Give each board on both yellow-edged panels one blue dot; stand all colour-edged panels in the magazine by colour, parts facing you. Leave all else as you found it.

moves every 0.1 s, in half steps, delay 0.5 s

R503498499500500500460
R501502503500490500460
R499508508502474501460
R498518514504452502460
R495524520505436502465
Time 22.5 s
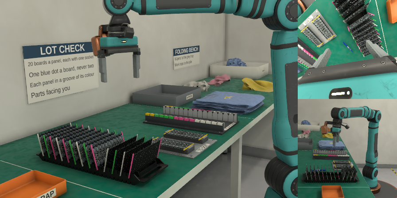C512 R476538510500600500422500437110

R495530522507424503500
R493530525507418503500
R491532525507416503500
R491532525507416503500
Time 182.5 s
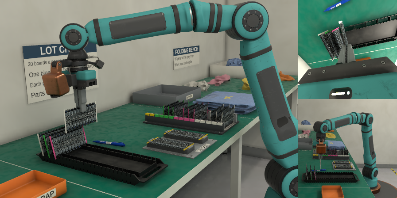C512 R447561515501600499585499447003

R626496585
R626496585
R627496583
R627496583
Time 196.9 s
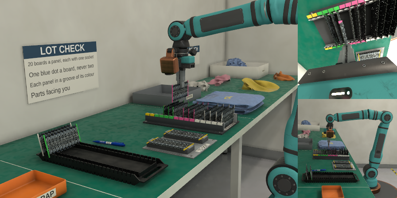C512 R534564607499600499584500446003

hold
hold
hold
hold
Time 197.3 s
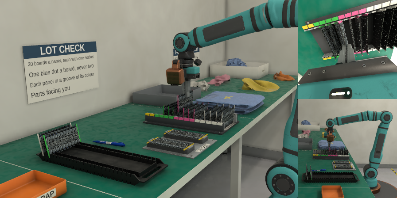C512 R537574610500600500584500446003

hold
hold
R501498498
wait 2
R501514498
R500530500
R500544500
R501548498
R501548498
R501546498
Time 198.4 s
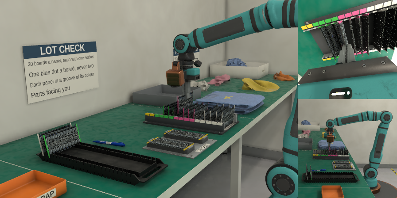C512 R537575610500600500584500445003

R503534499
hold
R503506499
hold
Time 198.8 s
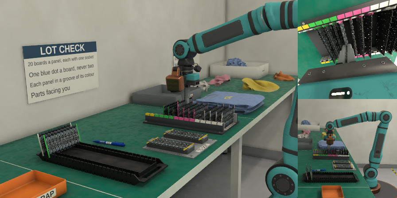C512 R537582610500600500584500446003

hold
R501500498500500500510
hold
hold
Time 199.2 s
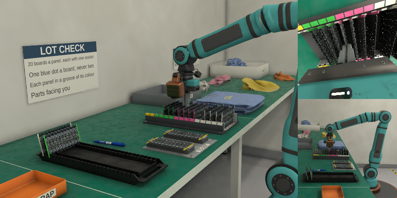C512 R537586610500600500584500445003

hold
R500482500
R500452500
R488424488498500499500
R464406468499500497500
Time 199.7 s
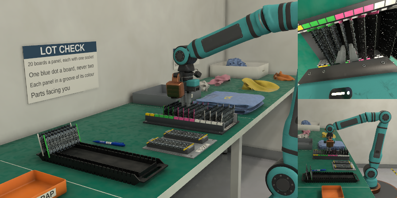C512 R537587610500600500584500446013

R435416444497500497500
R407444423498500495500
R392472408496500494500
R384490402496498494500
